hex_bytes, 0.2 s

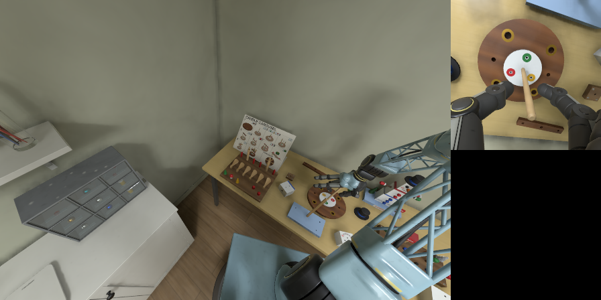R 659 823 421, -8 100 5, -89 -9 44, 37, tips 0 -31 176, 30 125 157, 0 29 178, -30 125 157. Base. Camera 1759, 0 74 68, 100 0 0

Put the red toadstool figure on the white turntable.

7FE801643800800800C1F800800800800800800800800800800800800800800800
